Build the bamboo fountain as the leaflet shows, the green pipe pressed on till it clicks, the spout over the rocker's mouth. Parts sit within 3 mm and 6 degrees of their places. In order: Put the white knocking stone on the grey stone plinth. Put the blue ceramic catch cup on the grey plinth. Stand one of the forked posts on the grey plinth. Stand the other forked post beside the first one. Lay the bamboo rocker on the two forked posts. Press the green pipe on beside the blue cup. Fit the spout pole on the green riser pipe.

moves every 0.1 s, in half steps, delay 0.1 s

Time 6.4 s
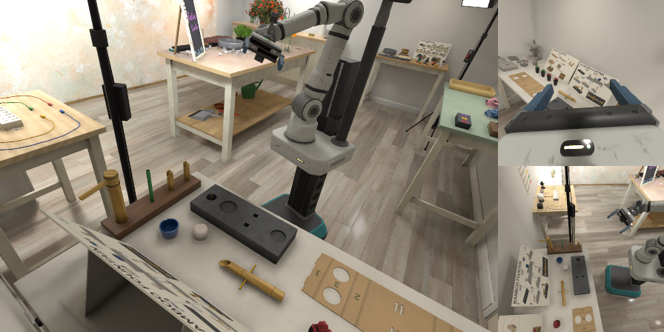C534 R516541463494513401406467501110e601510555

hold
B504500506
B513500520
B524501541
R498502493 B534501561
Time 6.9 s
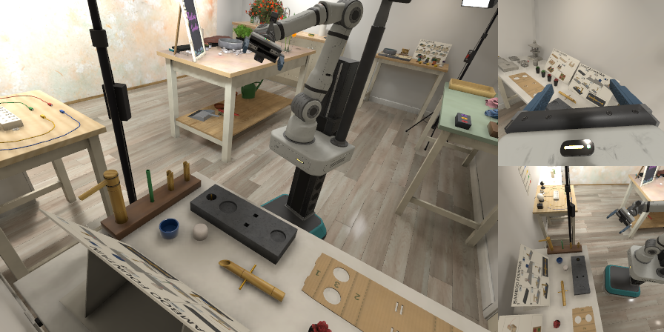C534 R516541457497513401406467498110e598510552

B540502576
R503500499 B541502583
B537502582
B528501571
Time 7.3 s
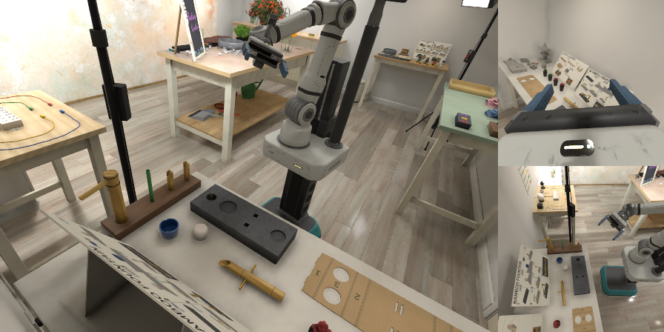C534 R519542436511513401407467485110e587510543

B515502551
hold
R501498504
hold
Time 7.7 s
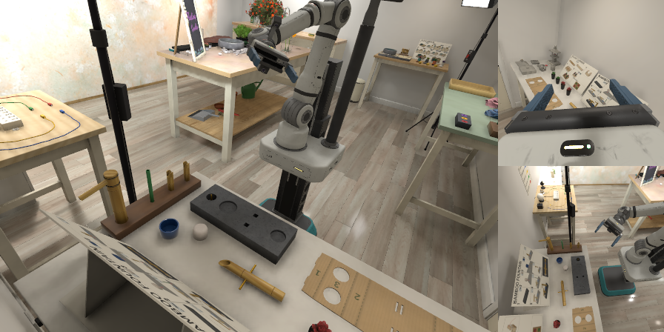C534 R525541431519513403408467478110e584510541

hold
hold
hold
hold
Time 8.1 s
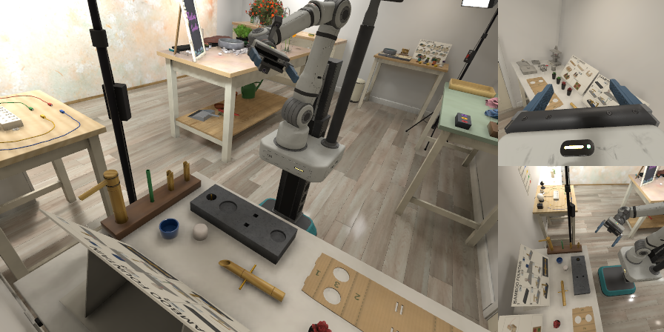C534 R525541430519513403408467477110e584510541

R498500499
hold
hold
R494516494504502499464 B500500500
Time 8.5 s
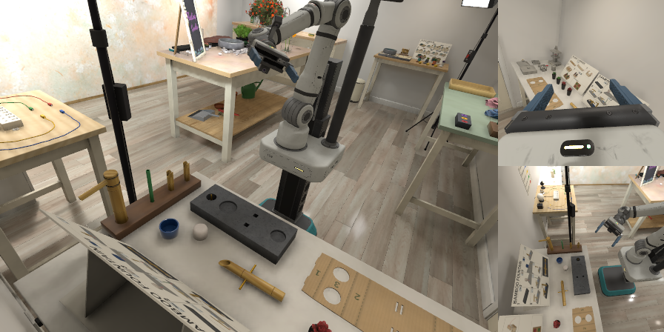C534 R525541430519513403408467477110e584510541

R486536486507504498500
R478552479510506497500
R473562476512506496500
R468576470517508495500
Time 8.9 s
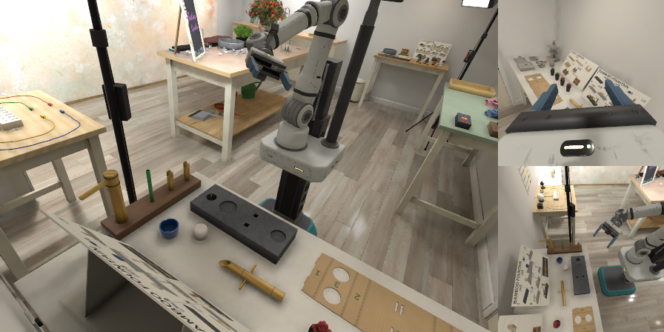C534 R521550426516518403407470479083e579508537

R460590463519510494500
R456598461521512495500
R456602461521512495500
R458600462521512495500
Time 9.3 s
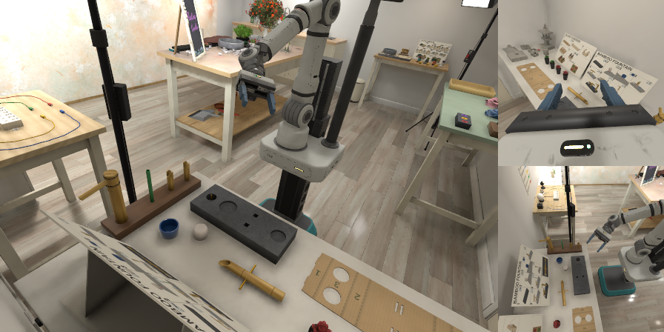C534 R512569419510531405405476482074e567507528

R456600461522514493500
R456600461522514493500
R458602464520514492500
R458602464520514492500
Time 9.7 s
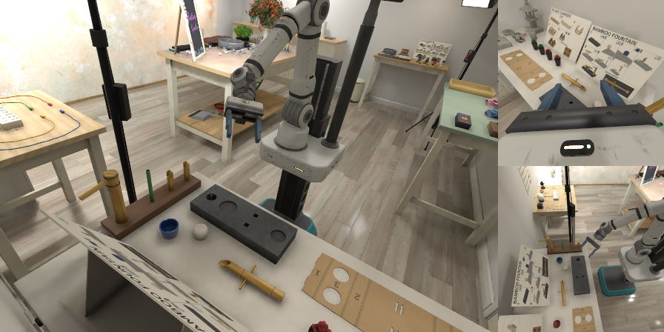C534 R503590411504544410402484488074e553509515

R456600463520514492500
R458600462520514492500
R458600462520516492500
R458600464520516492500
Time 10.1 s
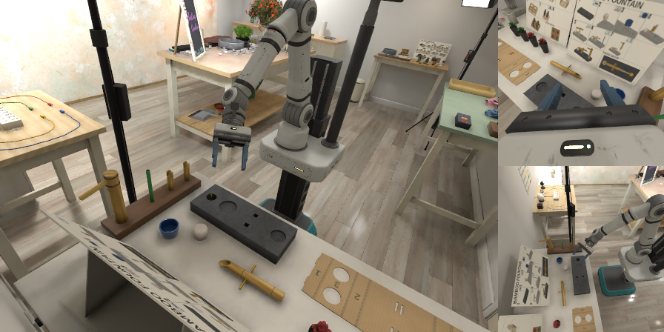C534 R495610403499556417400491496074e541514500

R458598464520516492500
R457598466520516492500
R459594465519514494500
R466582469515512495500
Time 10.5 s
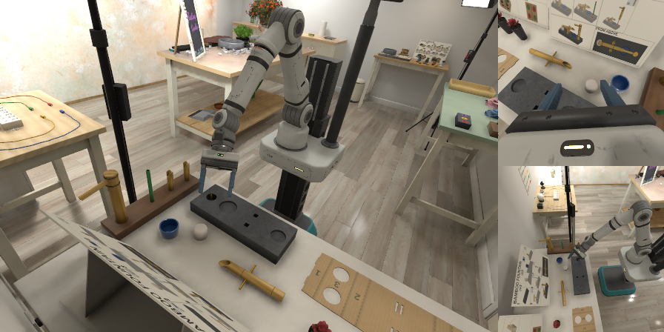C534 R486630396494567426400497505074e530523486

R471568475512512496500
R476552483510510495500
R482542485510508497500
R489524490
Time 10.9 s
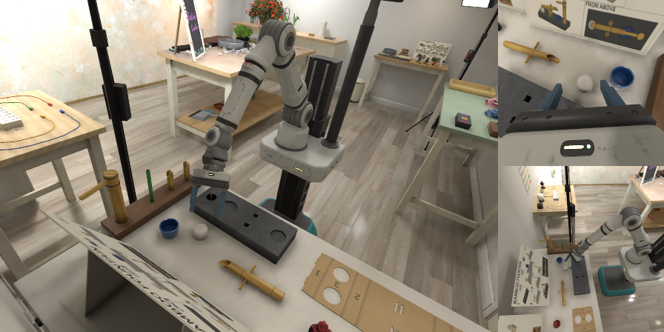C534 R481642391492573432401500512074e525530478

hold
R499500502
hold
hold
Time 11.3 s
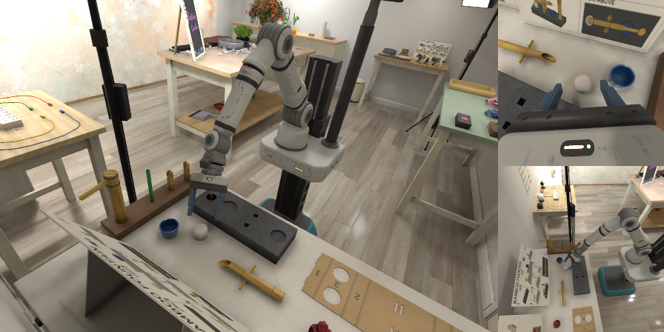C534 R480643391491573432401500513074e524531477

hold
hold
R498512495501500498490
R495524490
R494540481498500499500
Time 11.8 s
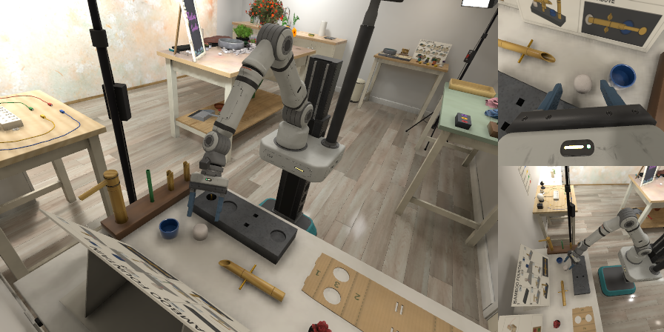C534 R480646390492573433401500513065e523533475

R496542475
R497540478
R496528482
R497516490
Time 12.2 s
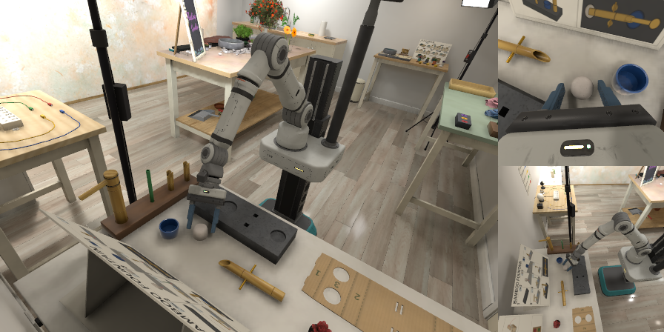C534 R479653385492573432401500512064e520539470

hold
hold
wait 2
R500498500500502500470
hold
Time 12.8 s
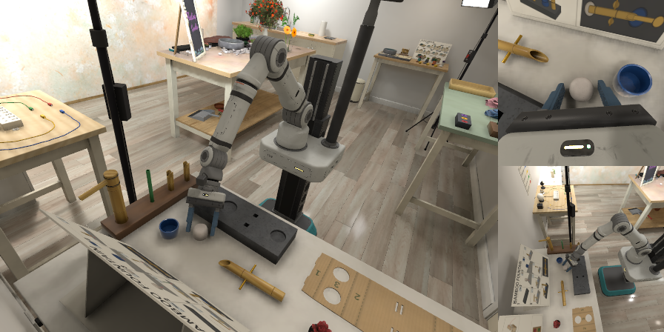C534 R478654385491573432401500513064e520539469

hold
R500500500
hold
hold
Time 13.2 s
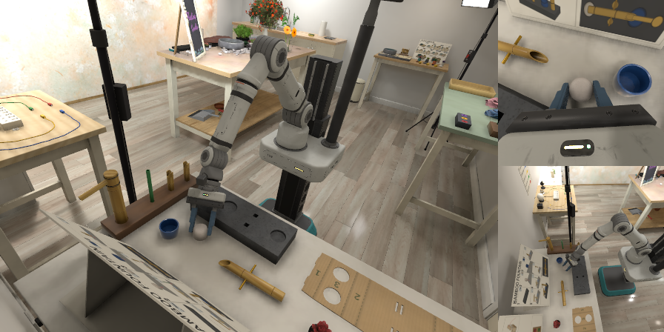C534 R478654385491573432401500513044e520539469

hold
hold
R502488501
R504472499500498500500
R520446498500496500500
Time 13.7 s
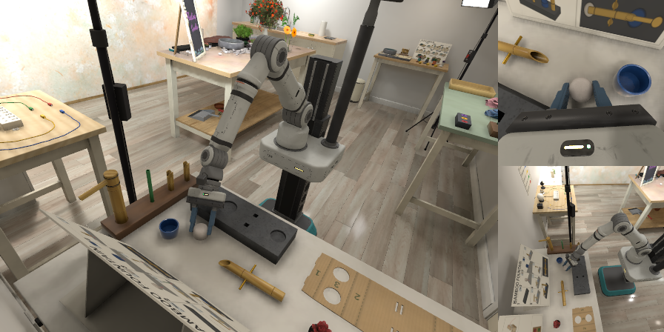C534 R479653385491573432401500513043e520539470

R541430498500492500500
R572428495500488500500
R594436493500484500500
R606450493500482500500
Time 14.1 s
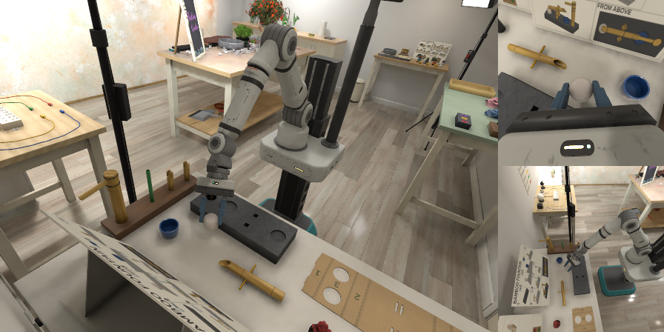C534 R489640384495573432400500507043e527531474

R611462492500482500500
R615476492499480497500
R619486493499480497500
R619494493500480500500
